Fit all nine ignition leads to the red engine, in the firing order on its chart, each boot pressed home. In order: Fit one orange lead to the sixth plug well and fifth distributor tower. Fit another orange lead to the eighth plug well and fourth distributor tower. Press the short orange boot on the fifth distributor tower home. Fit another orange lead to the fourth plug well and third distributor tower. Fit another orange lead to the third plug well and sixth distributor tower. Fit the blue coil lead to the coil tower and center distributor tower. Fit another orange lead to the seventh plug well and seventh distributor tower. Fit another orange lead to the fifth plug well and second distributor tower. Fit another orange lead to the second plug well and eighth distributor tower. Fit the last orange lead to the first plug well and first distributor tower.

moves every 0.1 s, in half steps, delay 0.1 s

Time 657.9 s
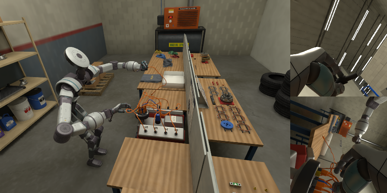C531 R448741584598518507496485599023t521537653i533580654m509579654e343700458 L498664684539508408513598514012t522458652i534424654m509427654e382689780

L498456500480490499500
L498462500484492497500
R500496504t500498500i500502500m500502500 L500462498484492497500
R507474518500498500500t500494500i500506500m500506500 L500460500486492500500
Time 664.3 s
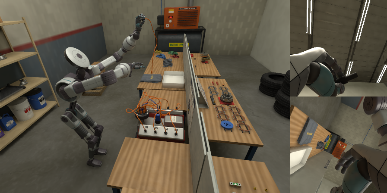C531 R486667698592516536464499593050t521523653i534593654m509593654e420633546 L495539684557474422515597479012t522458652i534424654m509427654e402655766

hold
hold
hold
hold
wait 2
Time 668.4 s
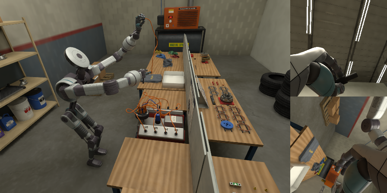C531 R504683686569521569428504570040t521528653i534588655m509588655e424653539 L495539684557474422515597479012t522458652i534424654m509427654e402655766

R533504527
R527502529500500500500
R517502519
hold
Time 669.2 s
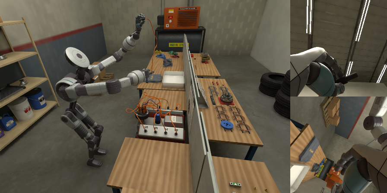C531 R510683692568521570428504569041t521528653i534588655m509589655e426654547 L495539684557474422515597479012t522458652i534424654m509427654e402655766

hold
R502498502496500504500t500504500i500496500m500496500
R504496502494500510500t500506500i500495500m500494500
R504494504494500510500i500495500
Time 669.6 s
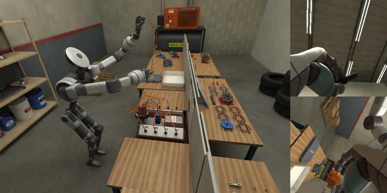C531 R511683692568524570428504569035t521531653i534585655m509585655e426651549 L496539684557474422515597479012t522458652i534424654m509427654e402655766

R502496502494500510500t500502500i500499500m500499500
Rt501506499i500496499m500497499
Rt500499500i500499500m500499500
Rt500505499i500497499m500496499
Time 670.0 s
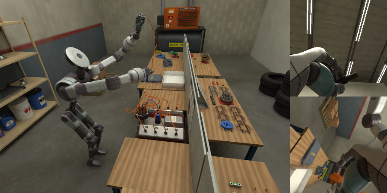C531 R511683692566529569428503569026t522535653i534582654m509582654e425648551 L495539685557474422515597479012t522458652i534424654m509427654e402655766

Rt500499500i500500501m500499500
Rt500503500i500496500m500496500
Rm500496500
Rt500503501i500494500m500496501
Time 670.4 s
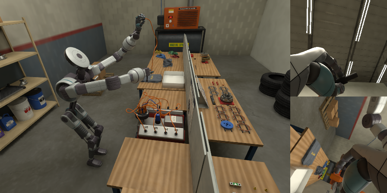C531 R511683692566529569428503569021t522537653i534579655m509578654e425648551 L495539684557474422515597479012t522458652i534424654m509427654e402655766

Rt500503500i500495500m500495500
Rt500504500i500495500m500495500
Rt500505500i500494500m500494500
Ri500495500m500495500
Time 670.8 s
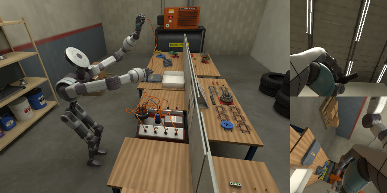C531 R511683692566529569428503569012t522541653i534573655m509572655e425648551 L495539684557474422515597479012t522458652i534424654m509427654e402655766

Rt500499500i500499500m500495500
Rt500504499i499498499m500498499
Rt501512496i499496498m500497497
Rt501518494i499493497m499495496
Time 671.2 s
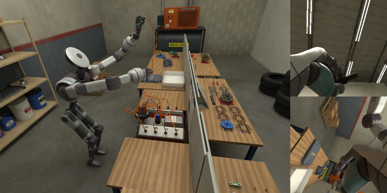C531 R511683692566529569428503569010t522541653i533571655m509570654e425648551 L495539684557474422515597479012t522458652i534424654m509427654e402655766

Rt501518494i499491497m499492496
Rm499492497
hold
Rt502516495
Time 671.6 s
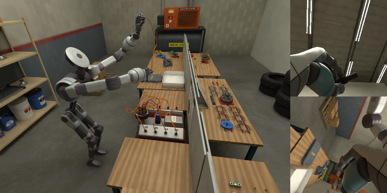C531 R511683692566529569428503569008t521543653i534571655m509570654e425648551 L495539684557474422515597479012t522458652i534424654m509427654e402655766

hold
hold
hold
Rt501514496i498493498m500494497
Rt501506498i499500499m500500499
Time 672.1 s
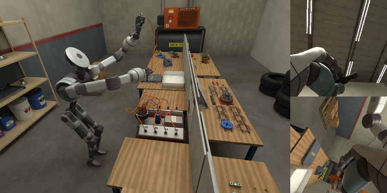C531 R511683692566529569428503569008t521542653i534571655m509570654e425648551 L495539684557474422515597479012t522458652i534424654m509427654e402655766

Rt500497500i500506500m500506500
Rt500495500i500507500m500508500
Rt500494501i500507500m500508500
Ri500503500m500504500
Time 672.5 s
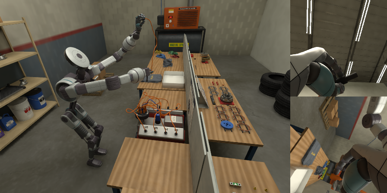C531 R511683692566529569428503569019t521538653i534578655m509578654e425648551 L495539684557474422515597479012t522458652i534424654m509427654e402655766

Rt500499500m500501500
hold
R502500502
R502502502
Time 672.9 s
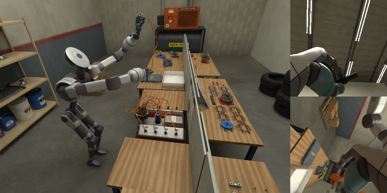C531 R511683692566529569428503569021t521537653i534579655m509579654e425648552 L495539684557474422515597479012t522458652i534424654m509427654e402655766

R502504502t500504500i500496500m500497500
Ri500495500m500496500
Rt500504500i500495500m500496500
Rt500504500i500495500m500496500
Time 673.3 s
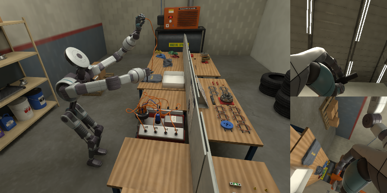C531 R511683693566529569428503569014t521541653i534575655m509576654e425648552 L495539684557474422515597479012t522458652i534424654m509427654e402655766

Ri500495500m500496500
Rt500499500i499500500m500495500
Rt500501500i500498500m499500500
Rt501508498i499496499m500499499
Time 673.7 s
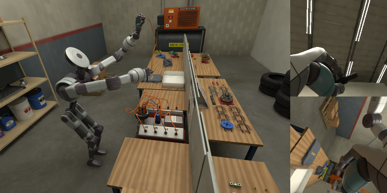C531 R511683693566529569428503569012t521540653i534573655m509572655e425648552 L495539684557474422515597479012t522458652i534424654m509427654e402655766

Rt501514496i499493498m500497498
hold
Ri499492498m499495498
Rt501512497m499494498
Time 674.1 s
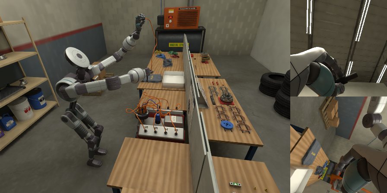C531 R511683693566529569428503569009t521543653i534572655m509573654e425648552 L495539684557474422515597479012t522458652i534424654m509427654e402655766

hold
Rt502513496i498492497
Rt502514496i498492497m500493498
Rt502517495i498490497m500492497 L500504500502500498500t503469488
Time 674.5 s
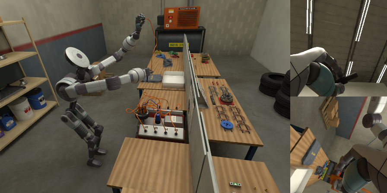C531 R511683693566529569428503569009t521543653i534571655m509572654e425648552 L495539684557474422515597479012t522458652i534424654m509427654e402655766

Rt502520493i498489496m499491496 L504530502510504498500t502471489i498516495m499512494
Rt503522493i498488496m499490496 L508560506520506497500t502473490i498515495
Ri498488495m499490495 L512586514530508497500t502474491m499511495
R496500498500502500500t503523492 L514600514536510497500t502475491i497514495
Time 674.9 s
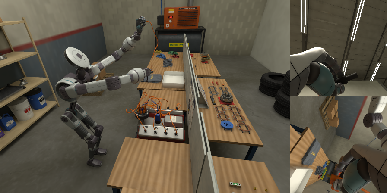C531 R511683692566529569428503569008t521543653i534571655m509572655e425648552 L497551685554483418517598491013t522459653i534424655m509427654e396652770

R479500477496506502500i497487495m499489495 L514606514538512497500i498514496
R460502453492510504500t503524492 L514608508538512497500t502475492e480488511
R442500430490514506500t503525491 L512604506538512495500t502476492i498513496m499510496e488490506
R431502420488516508500i498486495 L510602504538512495500e498494500
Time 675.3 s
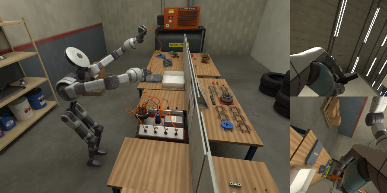C531 R504684684570534562433504574008t521543653i533571655m508572654e421640541 L499574688547504412520597515013t522459653i534424655m509427654e391651773

R427504415490516508500 L514604506538512493500i497513496m499511496e506498494
R429504420492516506500 L514604508536514491500e510494490
R431508420492516506500 L516604509532516487500
R431508418494516506500 L516600505529518483500
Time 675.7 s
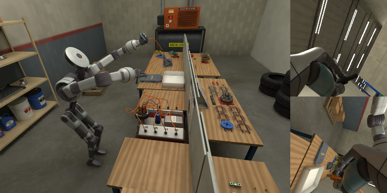C531 R491685668575540552441507580008t521543653i535571655m509572655e413629529 L501594689541522411527590534013t522459653i534424655m509427654e392651773

R433510416496516504500 L514596502527520479500
R435518414498516504500 L512592500525522477500
R445530414500514504500 L512590500525522477500e537502469
R453544414502514502500 L512590500523522477500e539500467
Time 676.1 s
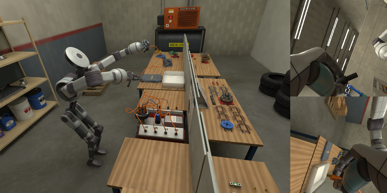C531 R476689647580543541452507587008t521543653i535571655m509572655e397620509 L503618690531534411548575545013t522459653i533424655m509428654e401653767

R459552413504512500500 L514590500523522477500e539500465
R461558413506512500500 L514594498523520477500e539504467
R463554413508512500500 L512592498523518477500e529504473
R459554413508510500500 L510596496523514477500
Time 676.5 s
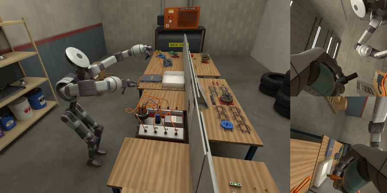C531 R467701629584541535460503592008t521543653i535571655m509572655e389633490 L505638691525543413566558548013t522459653i533424655m509427654e407654761

R459554413510508498500 L508600492519506479500
R459556413512508498500 L506604488513494480500
R459558411514506498500 L505610482509480484500
R461554415514504498500 L503604480502472488500e444538554
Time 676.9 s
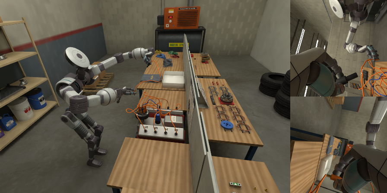C531 R459712610586538534466495594008t521543653i535571655m509572655e373656471 L508661688534548419571543555013t522459653i533424655m509427654e405660765

R468552431512506498500 L501586482500472490500e444530548
R478546449510506496500 L500568486498476492500e457524537
R483544457510506498500 L502560488498478494500
R489558466508510498500e449586480 L504572486496474496500
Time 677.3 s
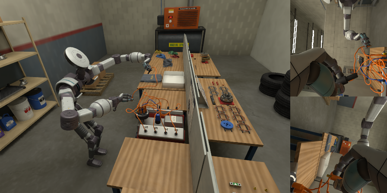C531 R453722597588534533470488594008t521543653i535571655m509572655e357678461 L508677685551545427563539568013t522459653i533424655m509427655e395666773

R499578480506518498500 L505584480494468496500
R506584492504524498500 L505596482494464496500
R514570498500524500500 L507604484494462500500
R522544503500522498500 L508602486492462502500
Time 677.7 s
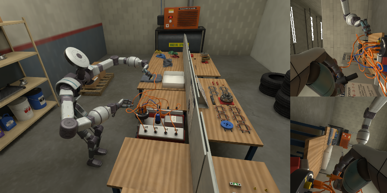C531 R454737594592533520484485598008t521543653i535571655m509572655e355693461 L510696682568542440546540580013t522459653i533424655m509427655e387673779

R526524505500518498500 L509600484490460504500
R526512503500516500500 L508596486492462504500
R524504501500514500500 L506586486492466502500e490534504
R520504501500514500500 L506580488492470502500e496534500
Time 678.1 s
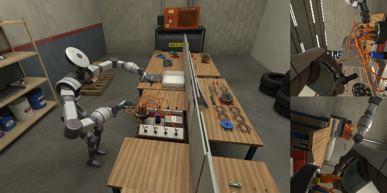C531 R460741594594532509495485599008t521543653i535571655m509572655e360697464 L513716679581541457523545586013t522459653i533424655m509427655e383681781

R518502501500510500500 L506566490494474504500
R514502500500508500500 L504554492496478504500
R512500500500508500500 L504540492496482502500
R510502500500506500500 L502540490496484502500
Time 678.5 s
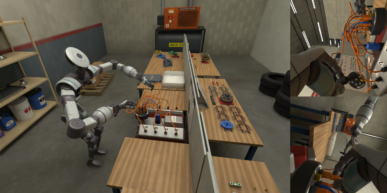C531 R463741594594533503502486599008t521543653i535571655m509572655e364697466 L514729678586541469508548587013t522459653i533424655m509427655e382689780

R510500498500506500500 L504540492496484500500
R510502500500506500500 L502538490498486500500
R510500500500506498500 L500530486498488500500
R508500500500504498500 L499524482496490500500
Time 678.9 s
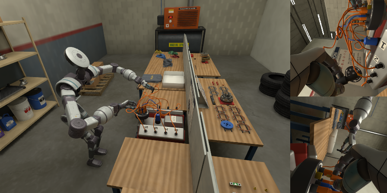C531 R466741593595532499506486599008t520543653i535571655m509572655e366698467 L515736676588541477500550587013t522459653i533425655m509427655e381701779

R506500500500504500500e510498504 L499526482498490502500
R506502500500504500500e512496506 L499526482498490502500
R508502500500504500500 L499526482498490500500
R508502500500504500500 L499528482496490500500
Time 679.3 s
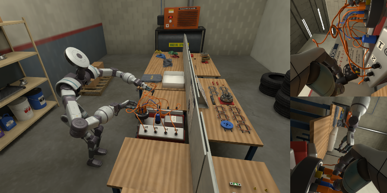C531 R467742593594533496509486599008t520543653i535571655m509572655e368698468 L514742672589542482493551586013t521459653i533425655m509427655e378718775

L497532470496488500500
L495538456498486500500
R500500498 L492542448498484500500e465654403
L490542442496484500500
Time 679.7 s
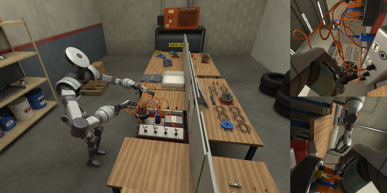C531 R468742593594533495510486598008t520543653i535571655m509572655e369698469 L513750664590543489485552584013t521459653i533425655m509427655e371747760

L490544434496486500500
L490546436498490502500
L490538444
L493526462
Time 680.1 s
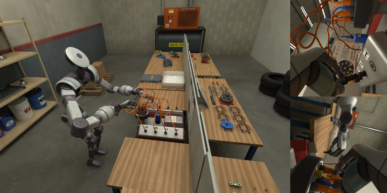C531 R468742593594533495510486598008t520543653i535571655m509572655e369698469 L512758653590544495479553582013t521459653i533425655m509427655e367764744

L497514482
hold
hold
hold
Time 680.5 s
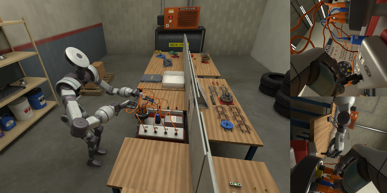C531 R468742593594533495510486598008t520543653i535571655m509572655e369698469 L511761650590543495479553582013t522459653i533425655m509427655e366769738

R500500500
hold
hold
hold
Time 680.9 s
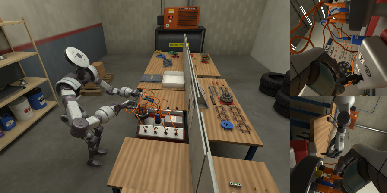C531 R468742593594533495510486598008t520543653i535571655m509572655e369698469 L511761650590543495479553582013t522459653i533425655m509427655e366769738

hold
R500504500502502496500 L496514488496498502500
R498506500502502494500 L493530480
R498510500502500494500 L491534478496498502500
R500506500502500492500 L496520486
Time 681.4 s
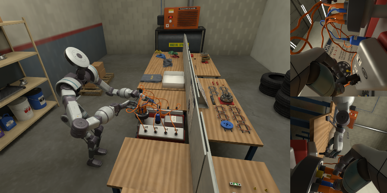C531 R468743593595531495511485598008t520543653i535571655m509572655e368700469 L510764648590544495478555581013t522459653i533425655m509427655e365771735

R498508500502500492500 L498514492
R498510500502500492500 L500508496
R498508500502500492500 L502504496
R498508500502500492500 L504502496
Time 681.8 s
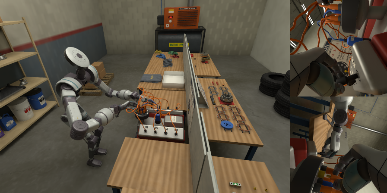C531 R468744593596526495510483598008t520543653i535571655m509572655e366705469 L510767646590544495477556580013t522459653i533425655m509427655e363774732

R500508500 L508502496
R502510500 L508502496
R502510502 L504502496
R502510502 L498506496
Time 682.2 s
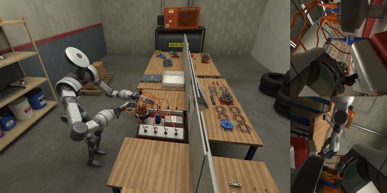C531 R468746593597523495509482598008t520543653i535571655m509572655e365709470 L511768645590544495477555580013t521459653i533425655m509427655e364774731

L496508496
L498508496
hold
hold
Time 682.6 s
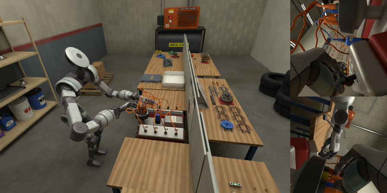C531 R468746594597523495509482598008t520543653i535570655m509572655e365710470 L510769644590544495478556580013t521459653i533425655m509427655e364774730

hold
R500506498504500498500t504523492i497488496 L498504498500502502500
R498508496508500494500 L496502498500502504500t503477493m499510495
R496510496508500492500t504522493m500489495 L494502500500502506500t503478493
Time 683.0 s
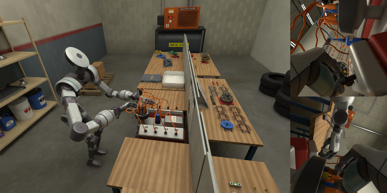C531 R468747594598522496509480598008t520543653i534570655m509573655e363712470 L510769644589544494478555580013t521459653i533425655m509427655e364773731

R498508496508500492500t504521493i498489496 L494502498i499512496
L494502498498502504500t502478493m500509496
R500504498 L494502500498504506500t502479493
L494502500i498511496
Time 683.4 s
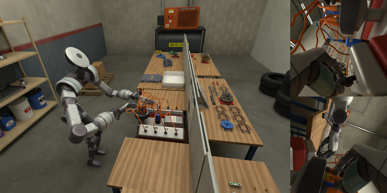C531 R467747593598518497508475597008t520543653i535570655m510573655e361716470 L509769644588547493477556580013t521460653i534425655m509428654e365772733

L494502500500502504500
L494502498500502506500
L494502498500502506500
R502504498 L496502498498504506500
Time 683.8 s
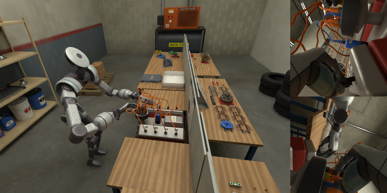C531 R467747593598518497508475597008t520543653i535570655m510573655e360716470 L508769644587549491477555580012t521460653i534426655m509428654e365771735

L498506496
L500508496500502506500
L500510496500502506500
L500508498
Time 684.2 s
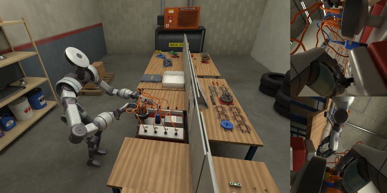C531 R467747593598518497508475597008t520543653i535570655m510573655e360716470 L507770643585552489476555580012t521459653i534426654m509428654e366769737

L500508498500502502500
hold
hold
Rt504526491i497487495m498487494 L500508496t503474491i498512496m499510496
